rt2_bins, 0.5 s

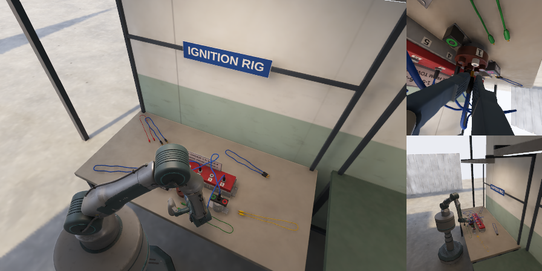R 298 -326 124, 74 37 -56, -41 91 5, 11. Base. Camera -305 -443 1179, 70 4 -71, 7 -100 2

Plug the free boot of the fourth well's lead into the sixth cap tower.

0 132 126 112 131 124 128 255 128 128 128
